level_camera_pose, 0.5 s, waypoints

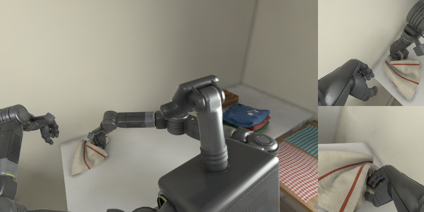R -341 659 719, -2 100 1, -82 -2 57, 22, tips 15 28 124, 21 65 125, 4 65 125, -13 65 122, -28 67 109. L -476 491 590, 0 100 5, 7 5 -100, 25, tips 15 -27 124, 21 -67 125, 4 -67 125, -12 -68 122, -28 -69 109. Base. Camera 675, -2 51 86, 100 5 0
R415665430498600501418498557022t500500500i500500500m500500500r500500500l500500500 L381623397500600505507505400025t500500500i500500500m500500500r500500500l500500500 B500500500

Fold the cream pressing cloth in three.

R415666430499600501418498557010t500506500i500493500m500492500r500489500l500489500 L381623397500600505507505400026i500501500
